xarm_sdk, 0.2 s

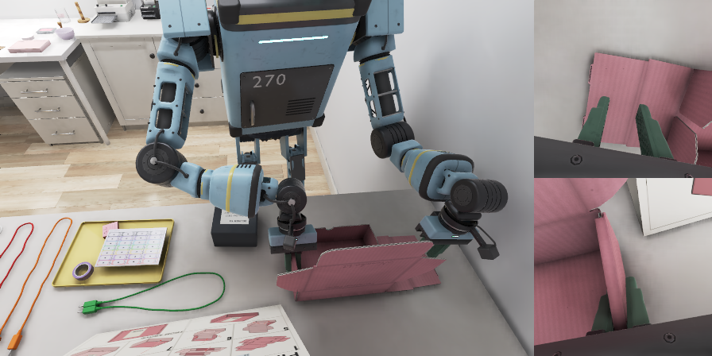R 525 -80 26, 53 -6 -85, -12 -99 0, 9. L 562 251 63, 9 -15 -98, -13 -98 14, 34. Base. Camera 787 -212 693, -66 15 -74, 21 98 1
right.set_servo_cartesian([525.3, -80.4, 25.7, -179.8, -32.1, -6.7])
right.set_gripper_position(69)
left.set_servo_cartesian([562.3, 250.5, 63.0, 171.9, -6.1, -6.8])
left.set_gripper_position(262)
base.move(0.0, 0.0, 0.0)

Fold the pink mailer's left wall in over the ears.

right.set_servo_cartesian([530.7, -98.8, 21.7, -179.8, -32.1, -6.2])
right.set_gripper_position(0)
left.set_servo_cartesian([563.4, 262.5, 40.0, 172.2, -1.2, -6.9])
base.move(0.1, 0.0, 0.0)
